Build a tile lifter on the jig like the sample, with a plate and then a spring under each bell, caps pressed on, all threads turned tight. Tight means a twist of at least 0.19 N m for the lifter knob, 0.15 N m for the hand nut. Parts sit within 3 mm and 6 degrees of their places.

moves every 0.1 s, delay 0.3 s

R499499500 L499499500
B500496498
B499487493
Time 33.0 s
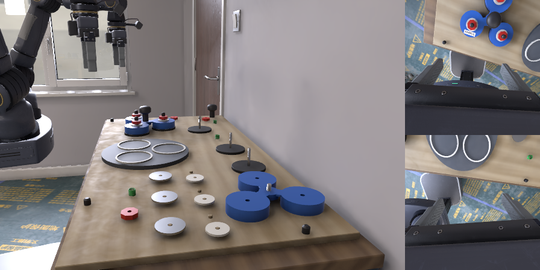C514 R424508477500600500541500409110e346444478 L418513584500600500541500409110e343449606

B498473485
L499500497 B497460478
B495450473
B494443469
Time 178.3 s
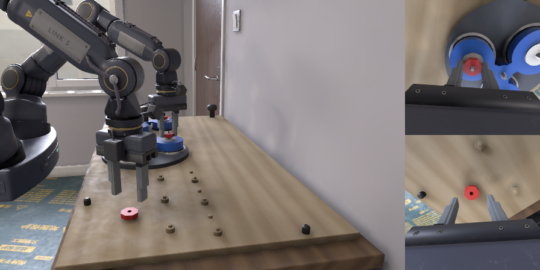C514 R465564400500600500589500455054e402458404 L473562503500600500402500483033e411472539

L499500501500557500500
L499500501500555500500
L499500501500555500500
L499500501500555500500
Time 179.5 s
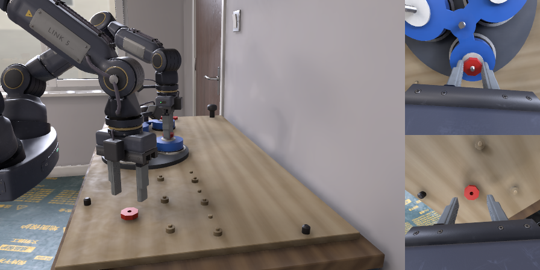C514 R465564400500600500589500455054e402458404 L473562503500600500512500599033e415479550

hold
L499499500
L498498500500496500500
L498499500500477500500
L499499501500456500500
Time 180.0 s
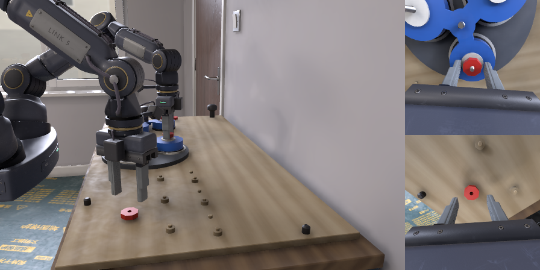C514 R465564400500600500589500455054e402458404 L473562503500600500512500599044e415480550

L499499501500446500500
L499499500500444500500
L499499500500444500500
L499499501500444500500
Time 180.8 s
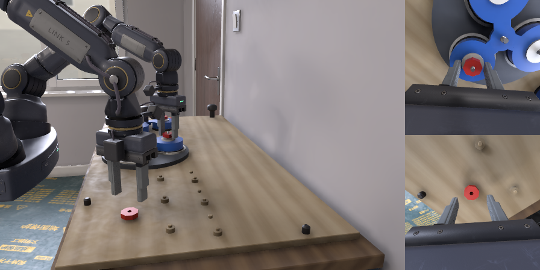C514 R465564400500600500589500455054e402458404 L473562503500600500409500541044e412474542

L498499501500445500500
L499499501500445500500
L499499501500444500500
L499499501500443500500
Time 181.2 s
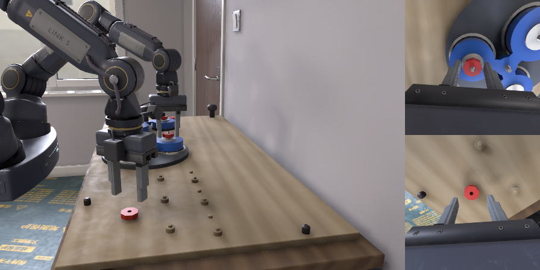C514 R465564400500600500589500455054e402458404 L473562503500600500409500459044e410471537

L499500501500443500500
L499500501500445500500
L499499501500444500500
L499499500500444500500
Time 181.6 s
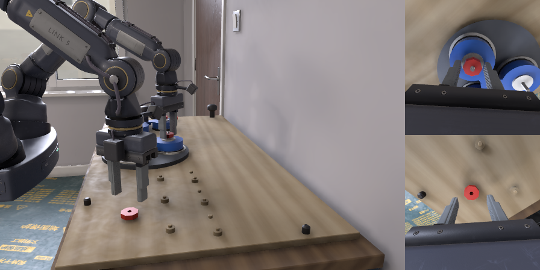C514 R465564400500600500589500455054e402458404 L473562503500600500470500405044e408469530

L499499500500444500500
L499500501500443500500e495501480
L499499501500444500500
L498499501500444500500
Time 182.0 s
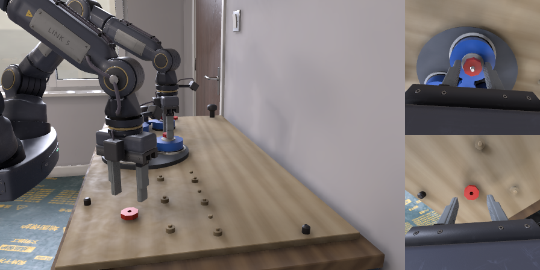C514 R465564400500600500589500455054e402458404 L473562503500600500550500413044e406469524

L498499501500444500500
L499500501500445500500
L499499500500443500500
L499499500500444500500
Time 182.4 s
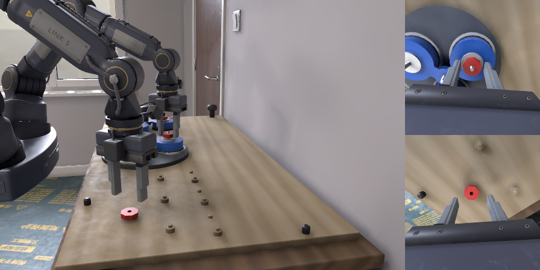C514 R465564400500600500589500455054e402458404 L473562503500600500598500479044e404469516

L499499501500444500500
L499500501500445500500
L498500501500444500500
L498499501500448500500
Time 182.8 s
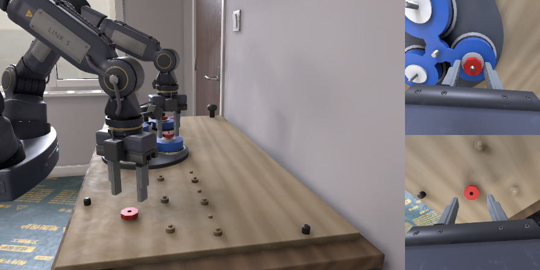C514 R465564400500600500589500455054e402458404 L473562503500600500581500559044e402471509

L499499501501468500500
L499499501501488499500
L499500501500498499500
L499499501500500500460
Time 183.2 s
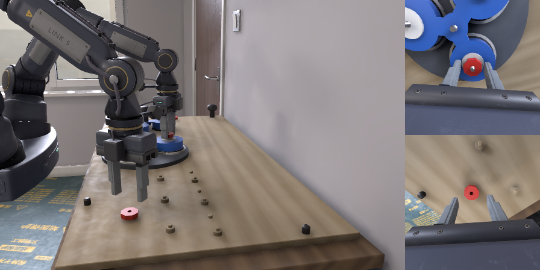C514 R465564400500600500589500455054e402458404 L473562503499600500517500599044e401473503

L499499501500500500460
L499500501500500500460
hold
hold
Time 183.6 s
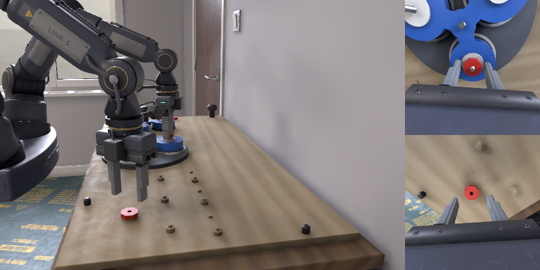C514 R465564400500600500589500455054e402458404 L473562503500600500512500599044e401473503

L499499501500501500467
L499499501500504500500
L499499501500523500500
L499499501500544500500
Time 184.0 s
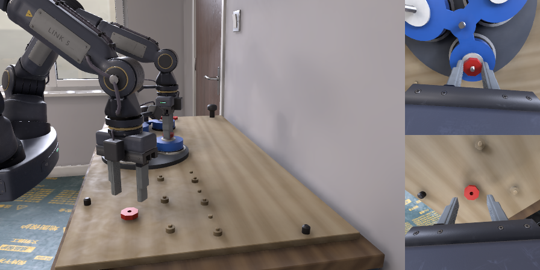C514 R465564400500600500589500455054e402458404 L473562503500600500512500599033e401473503

L499499501500555500500
L499499501500555500500
L499499501499556500500
L499499501500555500500
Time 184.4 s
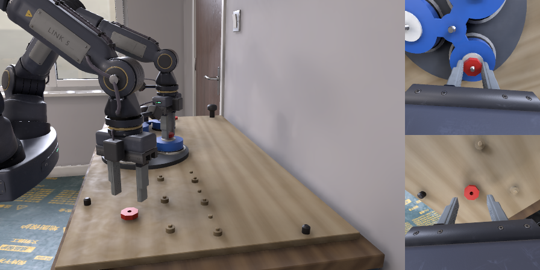C514 R465564400500600500589500455054e402458404 L473562503500600500562500578033e402471507

L499499500500556500500
L499499500500556500500
L499499500500555500500
L499499501500556500500
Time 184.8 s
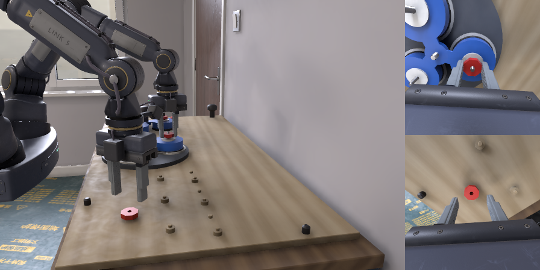C514 R465564400500600500589500455054e402458404 L473562503500600500599500516033e404469515

L499499501500555500500e505500513
L499499501500557500500
L499499501500556500500
L499499501500557500500
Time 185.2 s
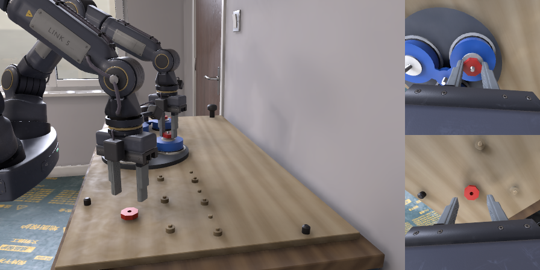C514 R465564400500600500589500455054e402458404 L473562503500600500579500438033e405468522

L499499501500556500500
L499499501500555500500
L499499501500555500500
L499499501500557500500
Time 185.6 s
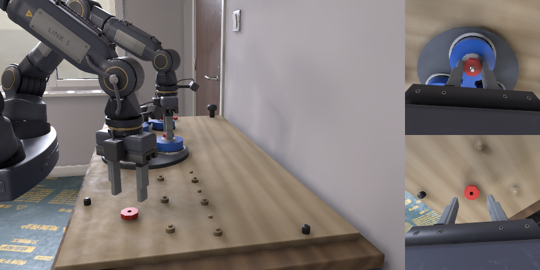C514 R465564400500600500589500455054e402458404 L473562503500600500506500400033e407469529

L499499501500556500500
L499499501500557500500
L499499501500556500500
L499499501500555500500
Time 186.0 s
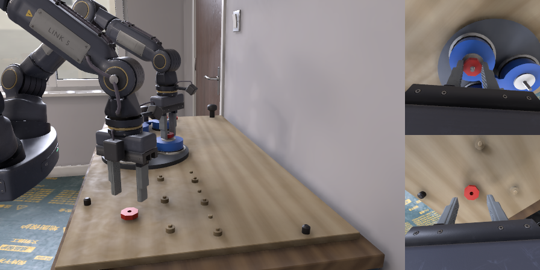C514 R465564400500600500589500455054e402458404 L473562503500600500423500436033e410471535

L499499501500555500500
L499499501500555500500
L499499500500556500500
L499499500500557500500
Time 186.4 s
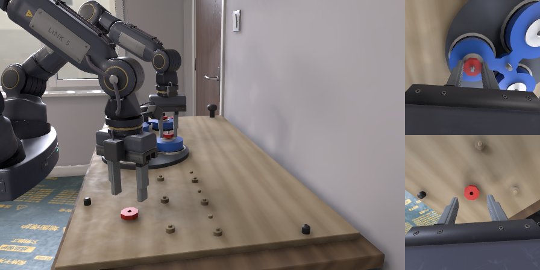C514 R465564400500600500589500455054e402458404 L473562503500600500400500504033e412473541

L499499500500557500500
L499499501500557500500
L499499501500556500500
L498499501500553500500
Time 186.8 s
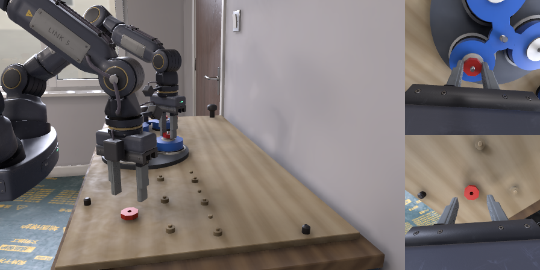C514 R465564400500600500589500455054e402458404 L473562503500600500436500577033e414476546

L498499501500532500500
L499499501500511500500
hold
hold
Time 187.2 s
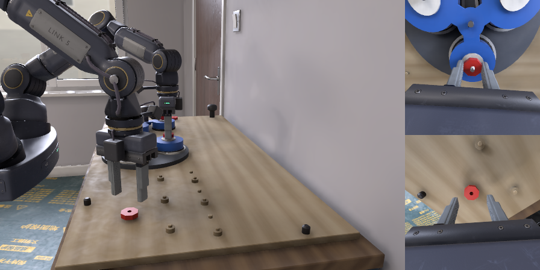C514 R465564400500600500589500455054e402458404 L473562503500600500508500600033e415479550

L499499501500500500511
hold
hold
hold
hold
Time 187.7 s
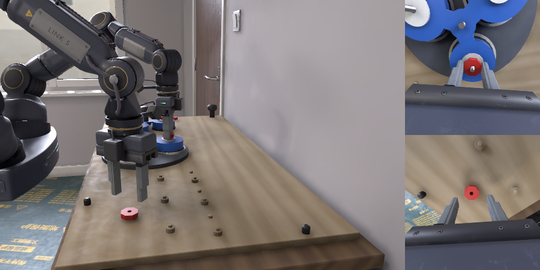C514 R465564400500600500589500455054e402458404 L473562503500600500512500599033e416479550

L498499500
L498499500500496500500
L498499500500477500500
L499499501500456500500
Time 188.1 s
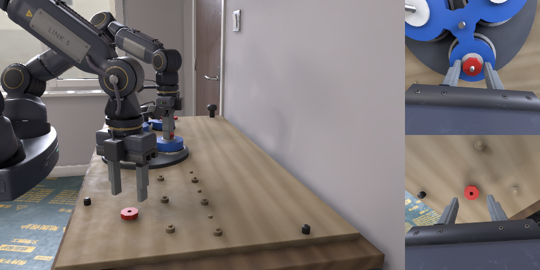C514 R465564400500600500589500455054e402458404 L473562503500600500511500599044e416479550

L499499501500447500500
L499499501500444499500
L499499500500443499500
L499499501500444500500
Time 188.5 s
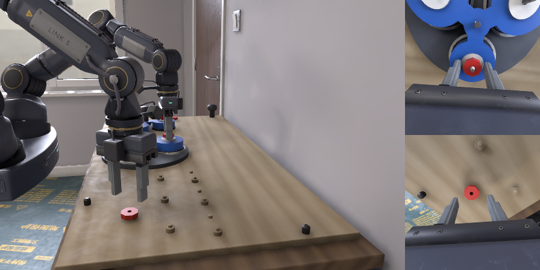C514 R465564400500600500589500455054e402458404 L473562503499600500460500591044e414477547

L499499501500444500500
L499500501500443500500
L498500500500444500500
L499499500500444500500
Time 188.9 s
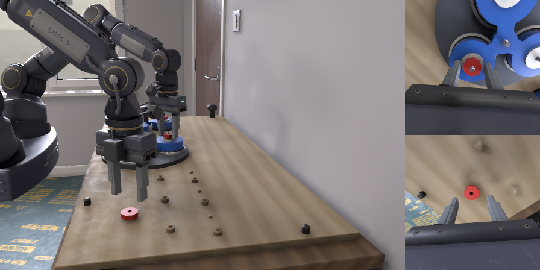C514 R465564400500600500589500455054e402458404 L473562503500600500402500521044e412473542

L499499501500444500500
L499499501500444500500
L499499501500445500500
L499499501500445500500
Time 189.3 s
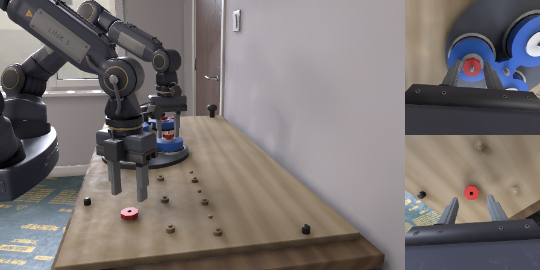C514 R465564400500600500589500455054e402458404 L473562503500600500414500449044e410471536

L498499501500445500500
L498499501500443500500
L499500500500443500500
L499500500500444500500
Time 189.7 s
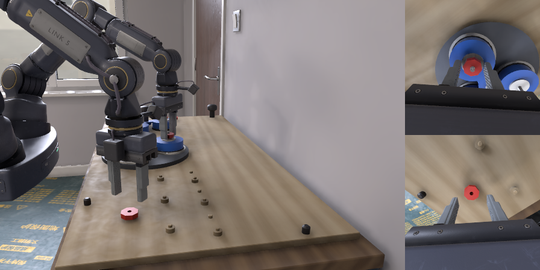C514 R465564400500600500589500455054e402458404 L473562503500600500489500401044e408469530

L499499501500444500500
L499499501500445500500
L499499501500444500500
L499499500500443500500
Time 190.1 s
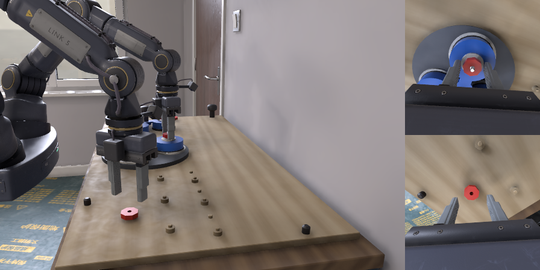C514 R465564400500600500589500455054e402458404 L473562503499600500559500419044e406469523

L499499501500443500500
L499500501500444500500
L498500501501445500500
L498499501501444500500
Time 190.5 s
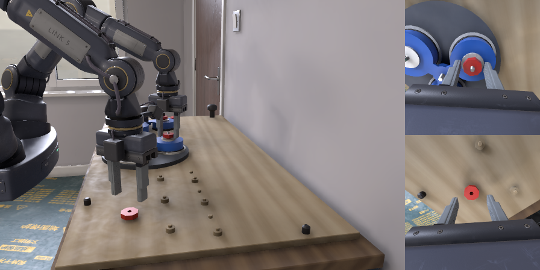C514 R465564400500600500589500455054e402458404 L473562503499600500600500490044e404469516

L499499501500444499500
L499499501500444499500
L499500500500444500500
L499499500500448500500e497510482
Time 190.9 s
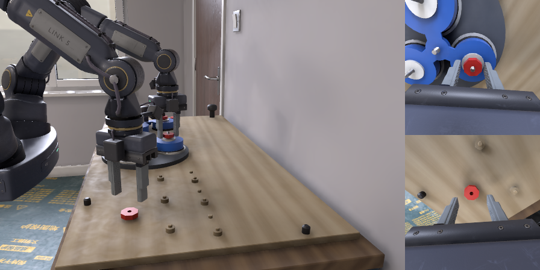C514 R465564400500600500589500455054e402458404 L473562503500600500575500567044e402471509

L499499501500467500500
hold
hold
L499500501500500500460
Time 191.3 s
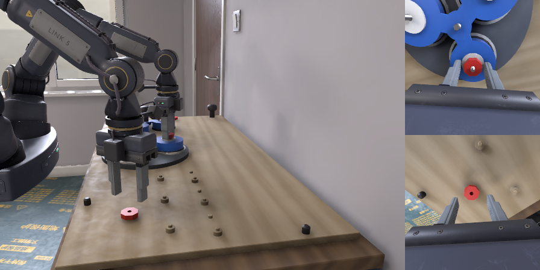C514 R465564400500600500589500455054e401458404 L473562503500600500512500599044e401473503

L499500500500500500460
L498499500500500500460
L498499501500500500460
hold
hold
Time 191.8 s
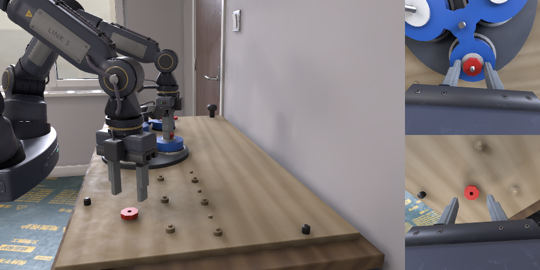C514 R465564400500600500589500455054e401458404 L473562503500600500512500599034e401474502

L498499501500504500500
L498499501500524500500
L498499501500544500500
L499499501499554500500
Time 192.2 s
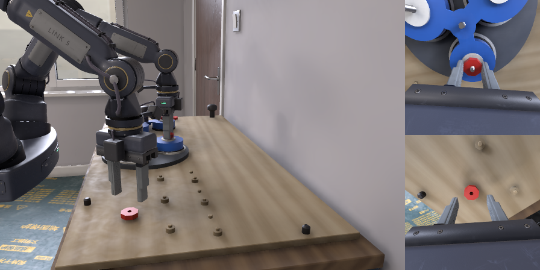C514 R465564400500600500589500455054e401458404 L473562503500600500514500599033e401473503

L499499501499556500500
L498499501500557500500
L499499501499556500500
L499499501499557500500
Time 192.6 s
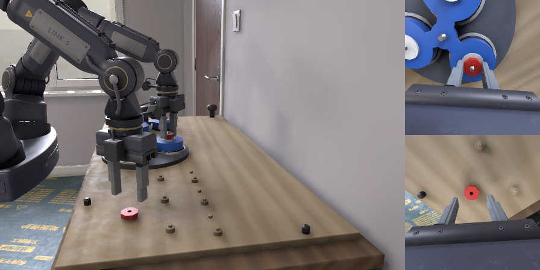C514 R465564400500600500589500455054e401458404 L473562503500600500577500564033e402471509

L498499501500556500500
L499499501500555500500
L499499501499556500500
L499499501500555500500
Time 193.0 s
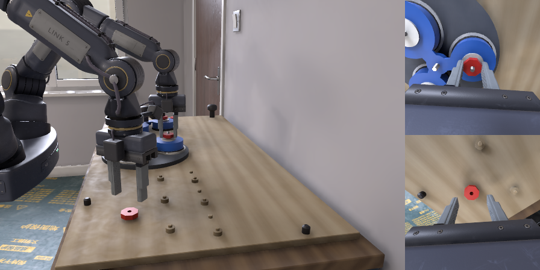C514 R465564400500600500589500455054e401458404 L473562503500600500597500475033e404469516

L499499501500557500500
L499499501500557500500
L499499501500555500500
L499499501500556500500
